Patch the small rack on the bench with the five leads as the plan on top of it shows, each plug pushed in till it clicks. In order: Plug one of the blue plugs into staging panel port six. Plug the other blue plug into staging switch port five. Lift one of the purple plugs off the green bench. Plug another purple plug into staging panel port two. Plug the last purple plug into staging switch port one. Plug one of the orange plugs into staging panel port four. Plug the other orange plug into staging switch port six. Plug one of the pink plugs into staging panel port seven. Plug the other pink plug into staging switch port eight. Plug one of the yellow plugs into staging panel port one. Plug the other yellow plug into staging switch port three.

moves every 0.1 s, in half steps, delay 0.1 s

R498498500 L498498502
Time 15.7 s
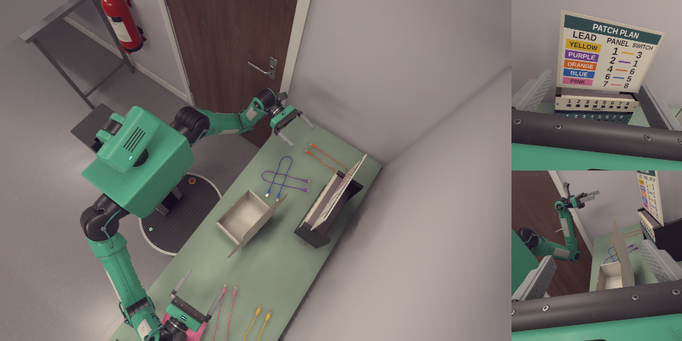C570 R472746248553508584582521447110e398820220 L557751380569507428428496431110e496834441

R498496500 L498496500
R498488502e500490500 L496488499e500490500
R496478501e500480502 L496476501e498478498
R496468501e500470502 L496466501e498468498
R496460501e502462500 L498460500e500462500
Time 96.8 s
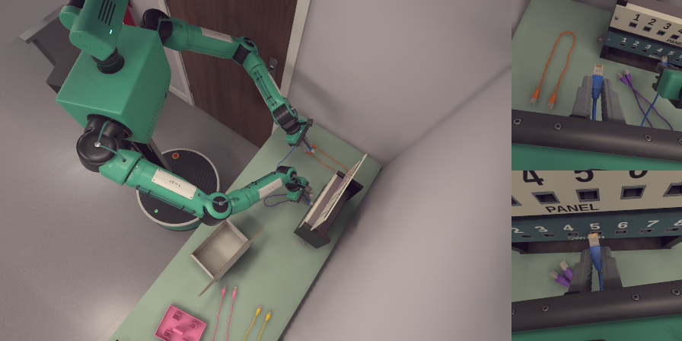C570 R574827334557575466453495412012e473745305 L573792386561571465450500413012e496756488

R500502488503506505500
R502500488509512511500
R503498490514516518500
R507496491513518520500
R509494491512518518500
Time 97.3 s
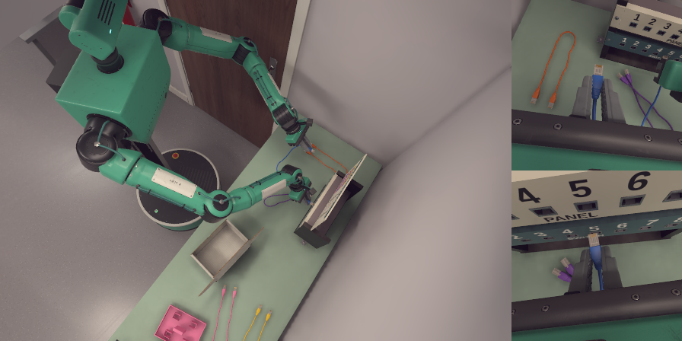C570 R575826334543585469445497417012e475744309 L573792386561571465450500413012e496756488

R509494491507510511500
hold
R508498489
hold
R505498491
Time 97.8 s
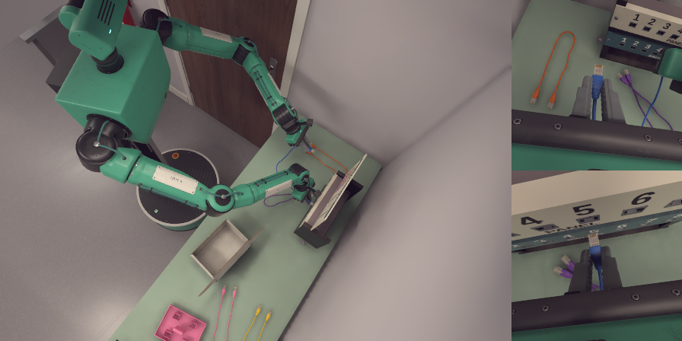C570 R575826334536588470441497419012e476743312 L573792386561571465450500413012e496756488

R497498495
R488496500499500496500
R483498504495502491500
R481500507490500484500
R483500510488500482500
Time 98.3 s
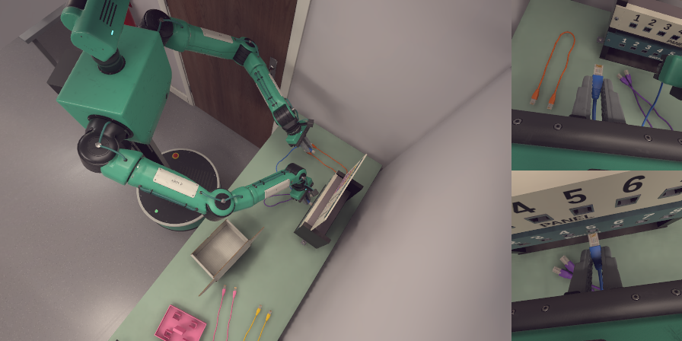C570 R572826335544583466441498419012e475744308 L573792385561571465450500413012e496756488

R487500506488500482500
R487502504486500482500
R487504506486500482500e499506508
R487502506488500482500
R489498507488500482500
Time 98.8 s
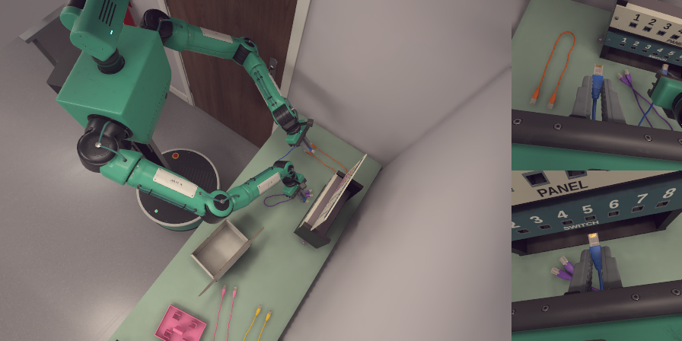C570 R569827337557570457441498419012e474745307 L573792386561571465450500413012e496756488

R492500503
R496498501499500496500
hold
hold
R503496492503494508500
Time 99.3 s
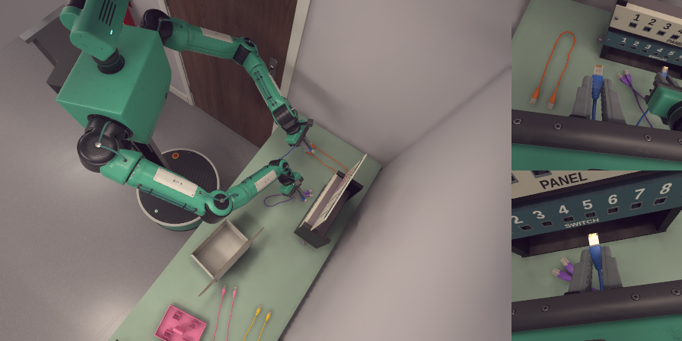C570 R569827337559567455441499419012e474746308 L573792386561571465450500413012e496756488

R510494487504486517500
R512492486506482517500
R512496488508482517500
R512496488
R512496489
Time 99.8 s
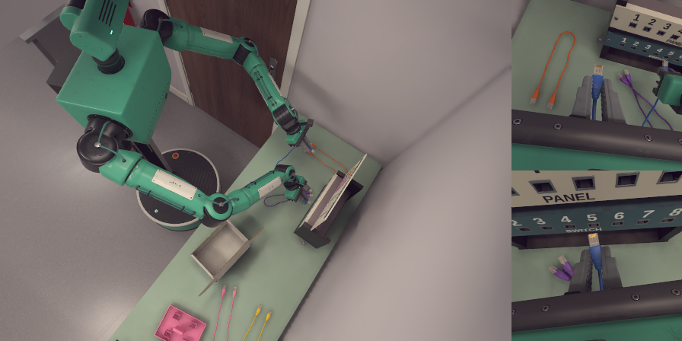C570 R573827334554577466452495412012e474743304 L573792385561571465450500413012e496756488

R509498493500500500500
R505498495
R501502496
R499504496
R497504492
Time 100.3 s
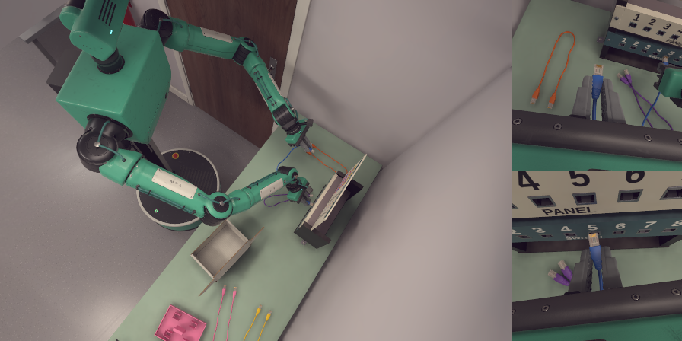C570 R574827333555577466452495412012e474743305 L573792386561571465450500413012e496756488

R497504490
R497504490502502502500
R498502488503504506500
R501500490508512513500
R503496492514518518500
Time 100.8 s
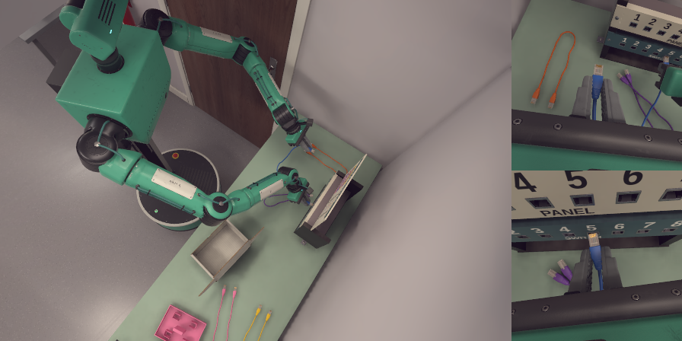C570 R574827333548582468449496414012e475743306 L573792386561571465450500413012e496756488

R507494495515518520500
R509494495514516518500
R509494493507510509500
hold
hold
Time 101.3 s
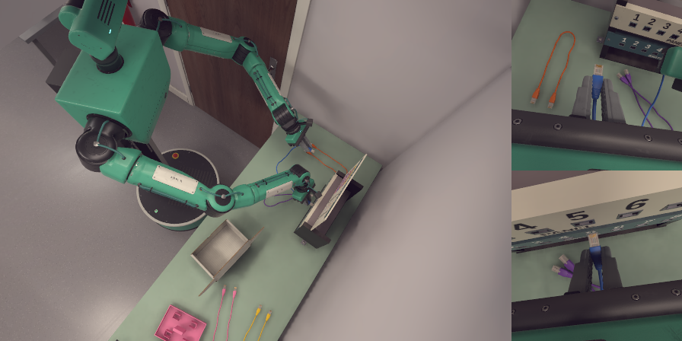C570 R574826333534589471441497419012e477742312 L573792386561571465450500413012e496756488

R498498498
R489498505499500496500
R484500510493500489500
R483500510490500483500
R485500508487500480500e498502498
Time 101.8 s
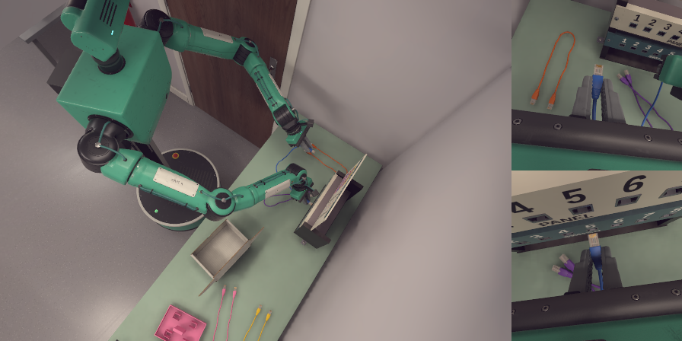C570 R573827335541585468441498419012e475743308 L573793385561571465450500413012e496756488

R487502506487500480500
R489502507486500482500
R487504504486500482500
R487502506487500480500
R487500506487500480500
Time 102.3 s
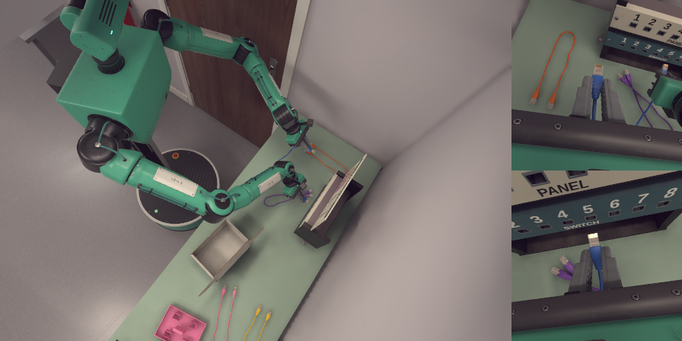C570 R569828337557570457441498419012e475744308 L573792386561571465450500413012e496756488

hold
hold
hold
hold
R496498499
R496498497
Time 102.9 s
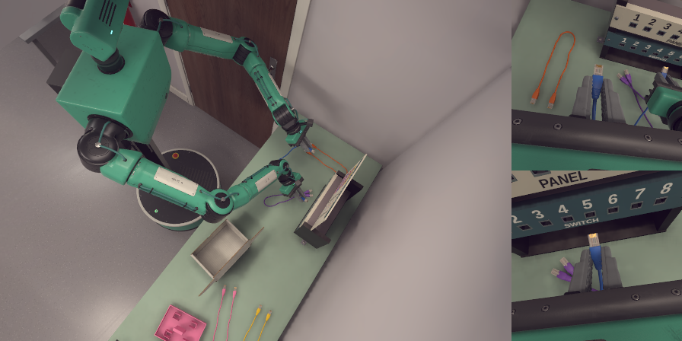C570 R569828337559567455441498419012e474745308 L573792386561571465450500413012e496756488

R503496492505494511500
R510494489509486521500
R514492488513482524500
R514492490513482524500
R514492490508490513500
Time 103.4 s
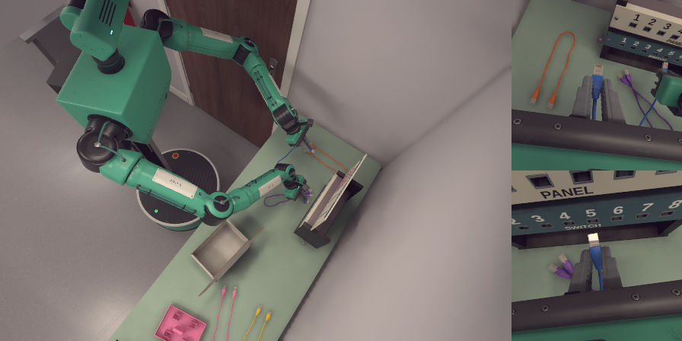C570 R572827335551580467451496413012e475742305 L573792385561571465450500413012e496756488

R512496489
R507498491500500500500
R505498495
R501502496
R499504496
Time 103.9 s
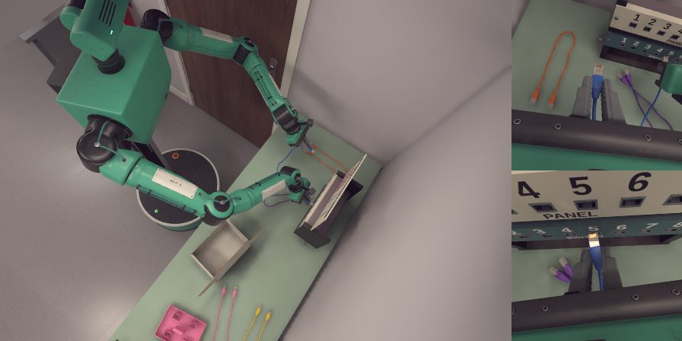C570 R574827333550581469453496412012e475741305 L573792386561571465450500413012e496756488

R497504494
R497502492
R497502490502502502500
R497502490503506505500
R501500490509512511500
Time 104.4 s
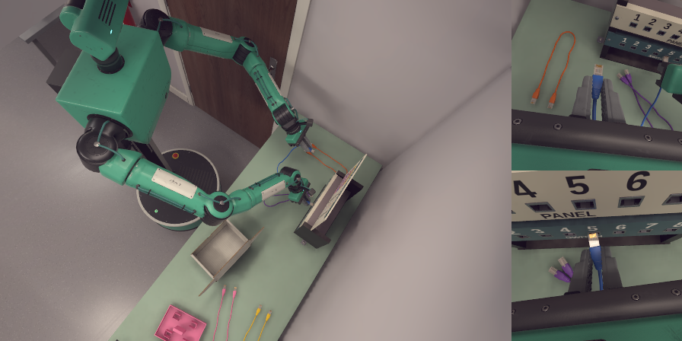C570 R574827333548583470451497413012e475742305 L573792386561571465450500413012e496756488

R505496495514516518500
R507494495515518520500
R509494495514516518500
R509496493507510509500
hold
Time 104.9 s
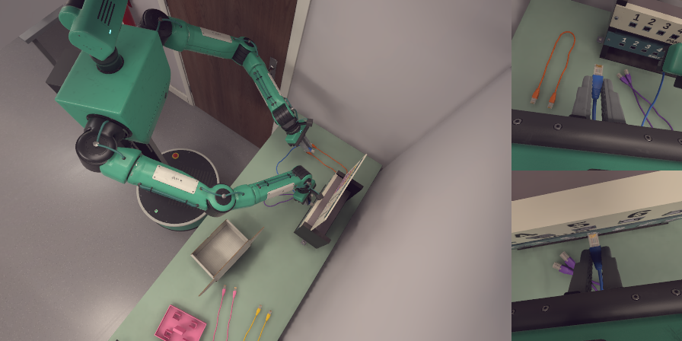C570 R574826333530592476441498419012e478741313 L573792386561571465450500413012e496756488

hold
R498500498
R490500503
R483502506491500489500
R483504508487500480500e496500487
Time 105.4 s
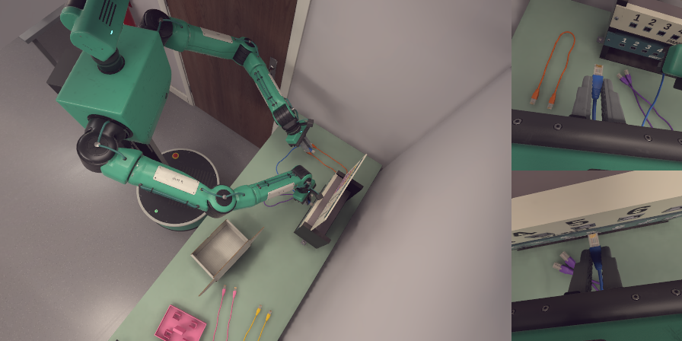C570 R574827334534590473441498419012e477741310 L573793385561571465450500413012e496756488

R483502508485500476500 L494496501
R487500506485500478500
R487504506483500477500
R489504507483500477500
R487504506483500477500
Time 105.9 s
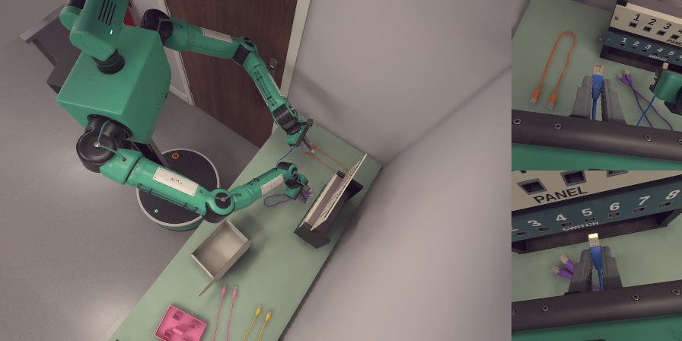C570 R570828336554574459441498419012e475743308 L573793386561571465450500413012e496756488

R487500504485500478500
R492498503492500485500
hold
hold
hold
R505494497506492513500
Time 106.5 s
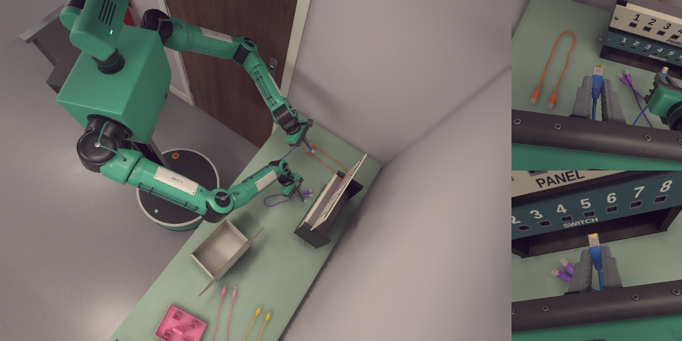C570 R569828337560567456441499420012e475744308 L573792386561571465450500413012e496756488

R509490491511484524500
R512488488514480528500
R512490489515482526500
R514492490510488516500
R514496490
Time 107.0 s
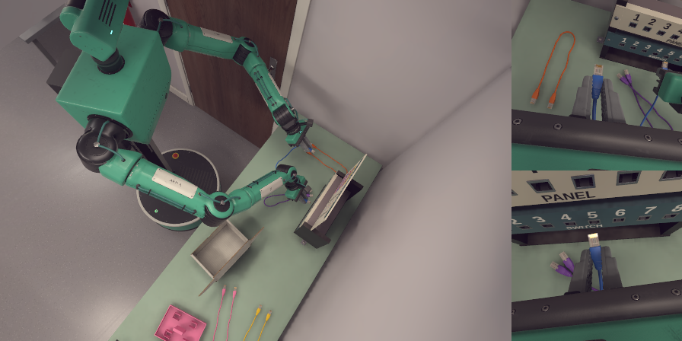C570 R573827334549582472454497411012e475740304 L573792385561571465450500413012e496756488

hold
R500496498
hold
hold
hold
R498498498
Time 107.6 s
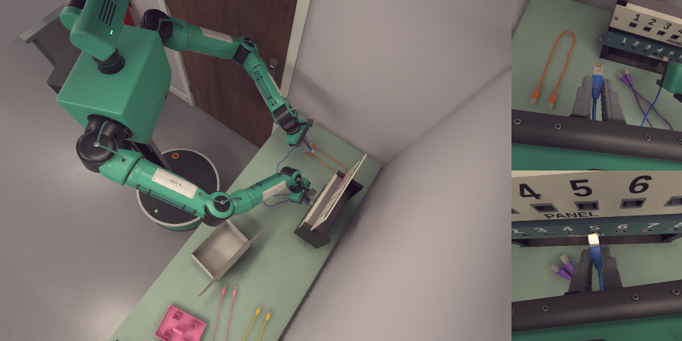C570 R574826334549582472454497411012e475740304 L573792386561571465450500413012e496756488

R499498496
R499500494
R497504495
hold
hold
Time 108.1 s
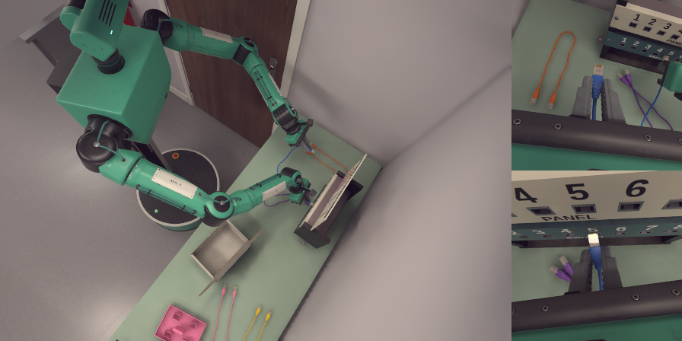C570 R574827333550582472454498411012e475740304 L573792386561571465450500413012e496756488

R496502497
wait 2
R497504494
R495504491
R495504489501504504500
hold
R497502492501504504500
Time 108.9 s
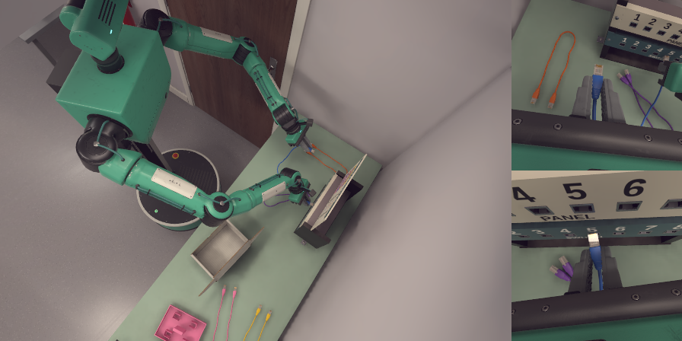C570 R574827333549583472453498412012e475740304 L573792386561571465450500413012e496756488

hold
hold
R495504493
hold
R494502497
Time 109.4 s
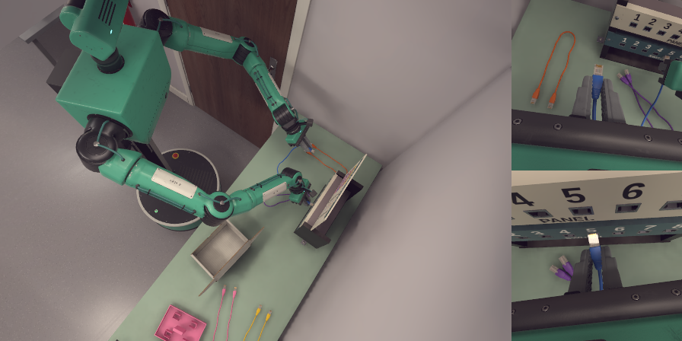C570 R574827332548584473453498412012e475740304 L573793386561571465450500413012e496756488

hold
R495500495
hold
R497500495
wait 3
R499500494502504502500
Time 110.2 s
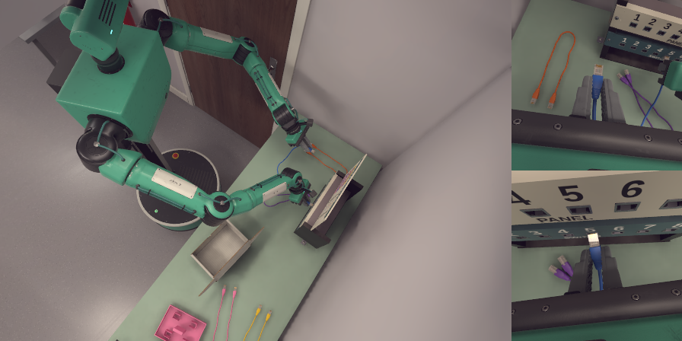C570 R574827332547584473452498412012e475740304 L573792386561571465450500413012e496756488

R501496494507508509500
R503494496512514516500
R505492497513516520500
R504492499513516520500
R504492499509510511500
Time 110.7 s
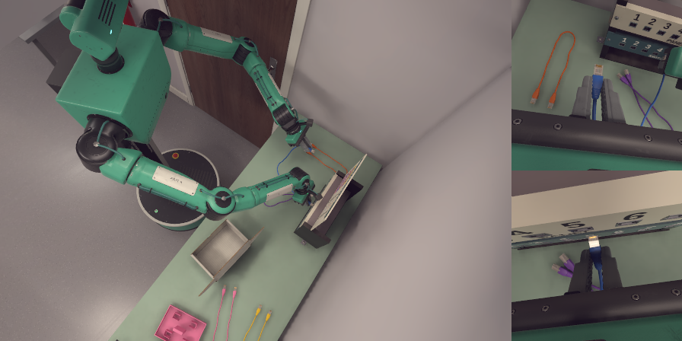C570 R575826333530593478442499418012e478740311 L573792386561571465450500413012e496756488

hold
hold
R500496498500500498500
hold
R507496495
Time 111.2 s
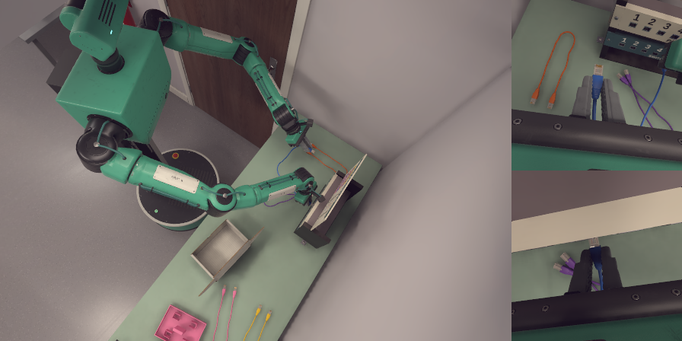C570 R575826332530593478442500419012e478740312 L573792386561571465450500413012e496756488

R513496494
R516496490
R520496489
R522498485
R522498485
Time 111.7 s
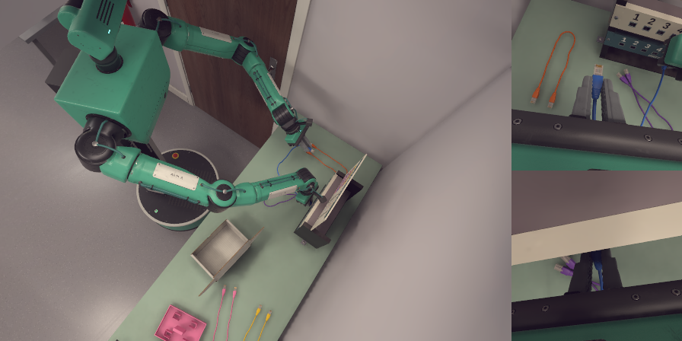C570 R576826332528594479441499419012e479741316 L572792386562571465450500413012e496756488

R520498487
hold
R507498495
R500498500
R495498503e501494492
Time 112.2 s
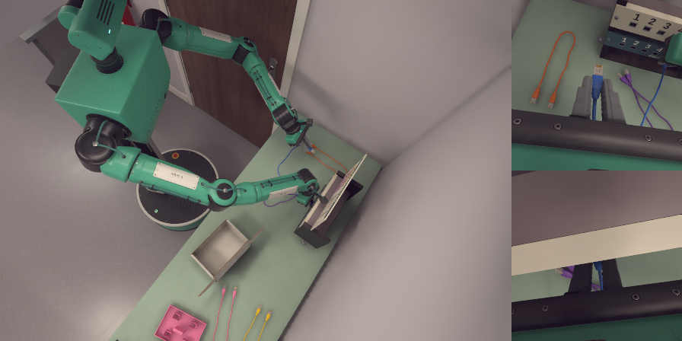C570 R577826331529593478441499419012e479740315 L573793386561571465450500413012e496756488

R495500503
hold
hold
hold
hold
R495500503500500500510
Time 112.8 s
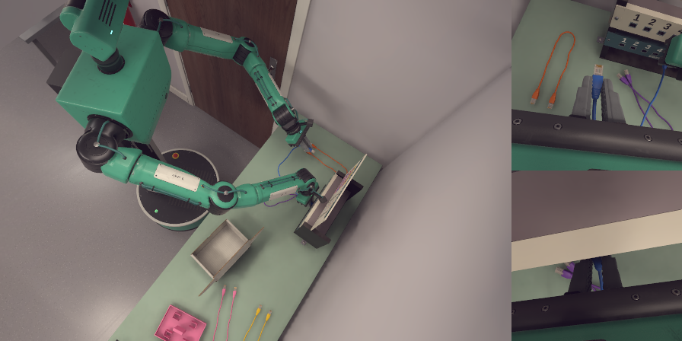C570 R577826331530593478442500419012e479739314 L573792386561571465450500413012e496756488

hold
hold
hold
R494484503
R487462506
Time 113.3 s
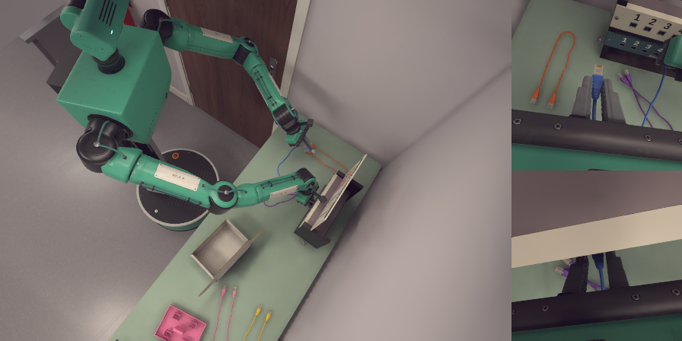C570 R577825332530593478442500419022e479739313 L573793386561571465450500413012e496756488

R479442509
R472426514
R465412519
R456400528e496448455
R440408528500500500500e492448453 L493498489
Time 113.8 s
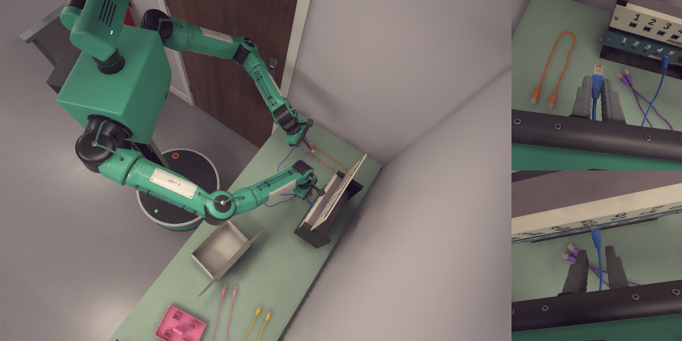C570 R570807336530593478442500419022e477728299 L573792386561571465450500413012e496756488

R421422519e482458443 L488500468498502498500
R403444501496498497500e469470431 L483502449497504494500
R391466483495496491500e458476422 L479502434495504491500
R385482470494494487500e449484418 L478500428493504489500
R386490464490492484500e444494424 L476500426494506487500
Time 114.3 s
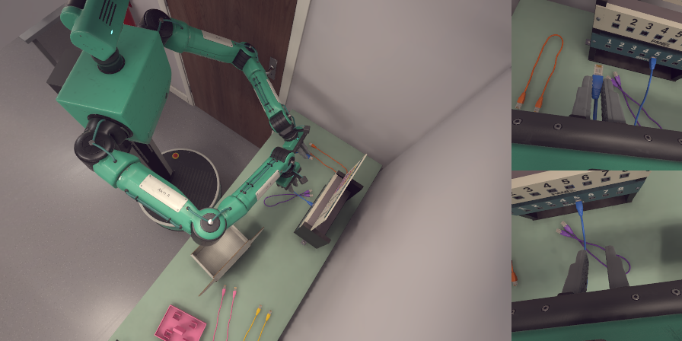C570 R546791338536590476444501417022e467719278 L569793374564567461448500415012e496760479

R392494465490492484500 L477502432493506489500
R396496467490492484500 L479502434493506489500
R403494470490494484500 L480500439495504489500
R409496471490494486500 L482500443495504491500
R415496474491494489500 L481500445495504491500
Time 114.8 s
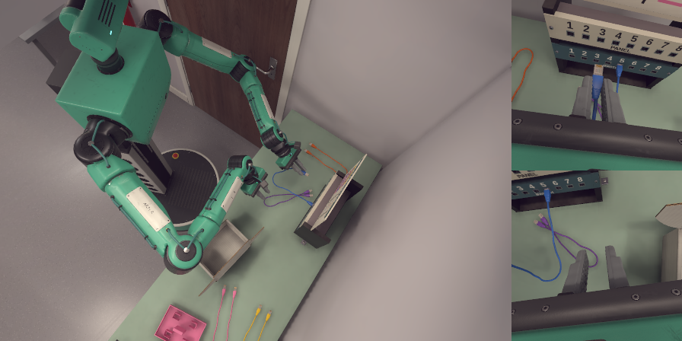C570 R515789328553580471451501413022e451719262 L563794353568557454444501417012e494765467

R422494477493494489500 L481502449495504491500
R430494478493496489500 L483504451495504493500
R436496481493496491500 L484504453
R444498484495496493500 L487508460498502498500
R449496487495498493500 L491514464
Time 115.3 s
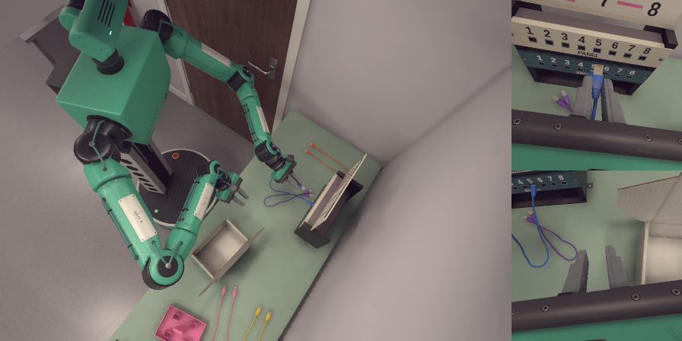C570 R498788323561574470455501411022e439720254 L559796340569552451442501419012e492767456

R457496490e478500487 L496520471
R463496491498498498500e479494489 L499526482
R475496494498498498500 L501528490
R486498500 L507528495
L511524495
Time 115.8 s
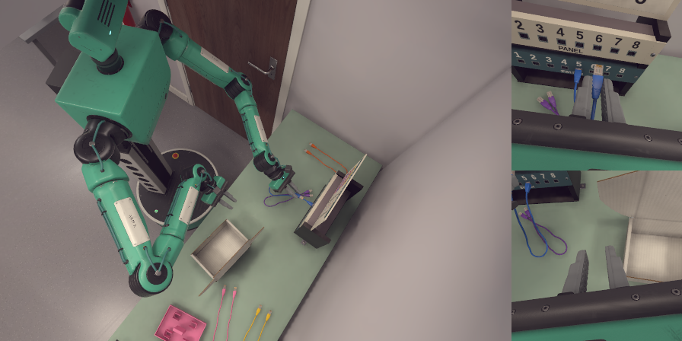C570 R488788320564571469456500410022e434720251 L559804334570552450441501419012e490769449

L513518494
L513510492
L513502492
L509498493
hold
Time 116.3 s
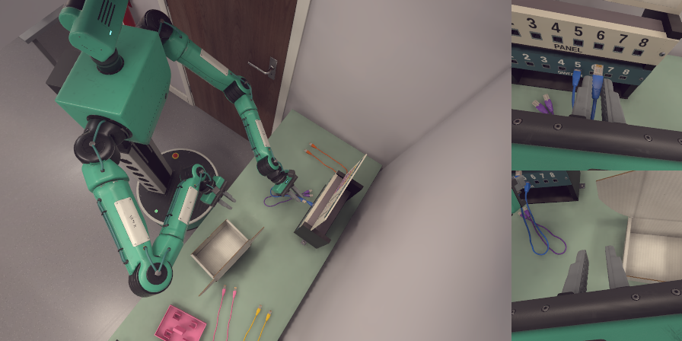C570 R488788320564571469456500410022e434720251 L563807331569552450441501419012e490768445

hold
L499496504
hold
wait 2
R499500504 L499498506
hold
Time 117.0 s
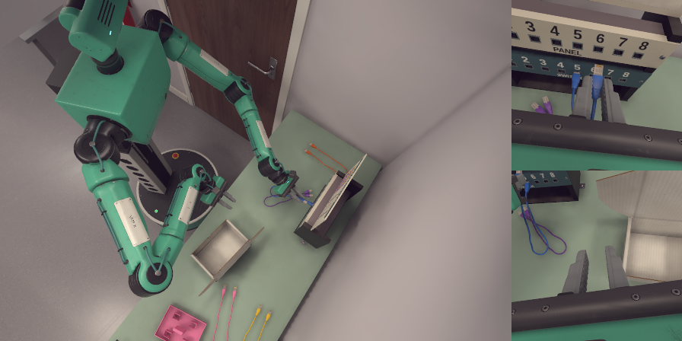C570 R488788320564571469456500410022e434720251 L563807331569552450441501419012e490768445

hold
hold
hold
L515498492501514496500
L530498484499528492500
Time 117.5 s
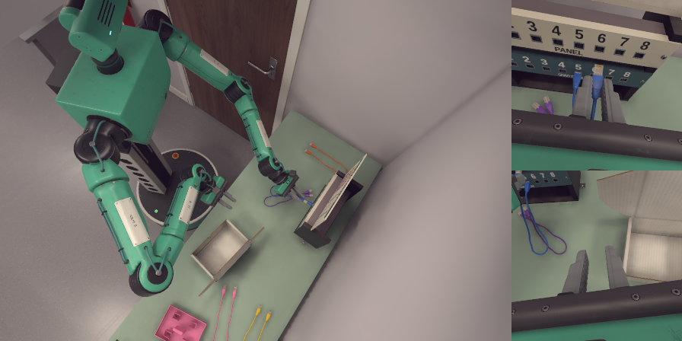C570 R488788320564571469456500410022e434720251 L566807330567550445436503424012e491767445

L530496486499520494500
L521496493
L507496495
hold
hold
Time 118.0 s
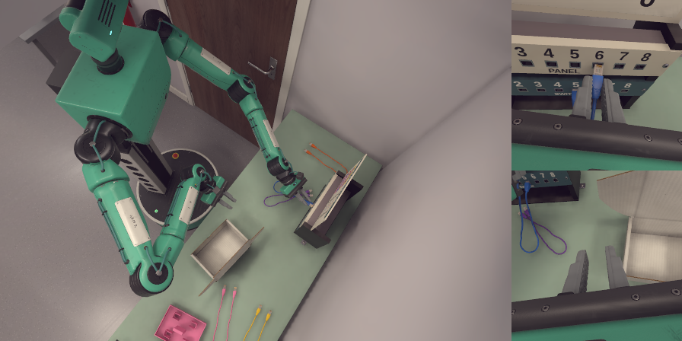C570 R489788320564571469456500410022e434720251 L570807327564549441431504427012e494763443

hold
hold
hold
hold
hold
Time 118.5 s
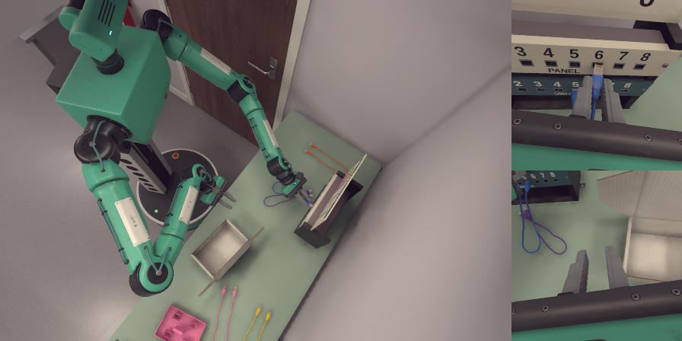C570 R489788320564571469456500410022e434720251 L570807328564549441431504427012e494763443

hold
hold
hold
L502496502
L504496503
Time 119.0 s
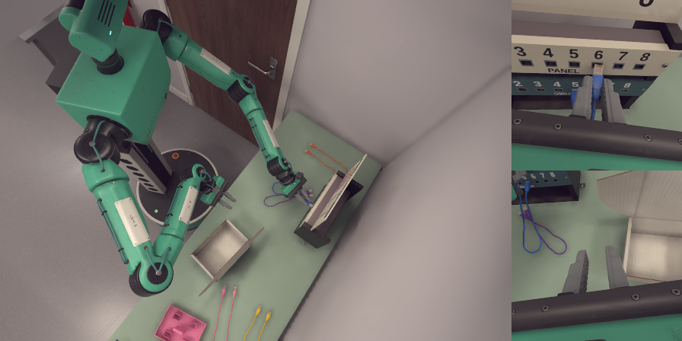C570 R489788320564571469456500410022e434720251 L570807328564549441431503427012e494762443

L504500503
L501502504
L501502506
L503504508
hold
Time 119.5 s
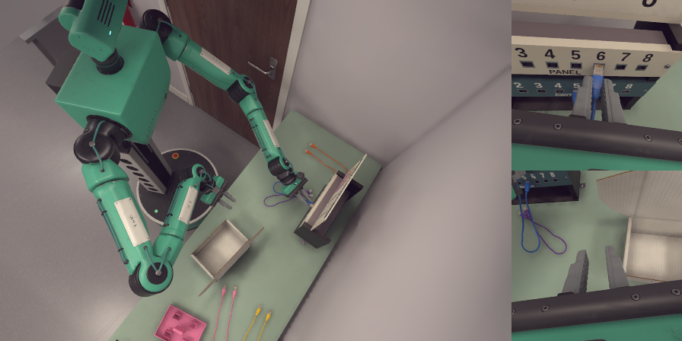C570 R489788320564571469456500410022e434720251 L571807328564549441431503428012e494762442

L503500506
L503500505501496504500
L506498503503494506500
L506494501509488511500
L506492501512484518500
